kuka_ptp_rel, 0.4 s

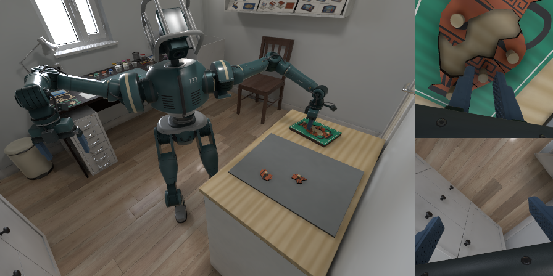R joints 4 111 9 108 -65 96 -160, 347 -433 287, 0 0 -100, 0 100 0, 110. L joints 75 111 -99 80 -80 68 7, 180 696 41, 0 0 -100, 66 -75 0, 25. Torso joints 343. Base. Camera 978 -73 732, -77 16 -61, 25 97 -5

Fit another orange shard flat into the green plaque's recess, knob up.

R: PTP_REL {A1 -0.17, A2 0.09, A3 0.09, A4 -0.02, A5 0.04, A6 -0.08, A7 0.01}
L: PTP_REL {A1 -0.18, A2 -0.72, A3 4.79, A4 5.40, A5 -2.65, A6 3.69, A7 4.52}
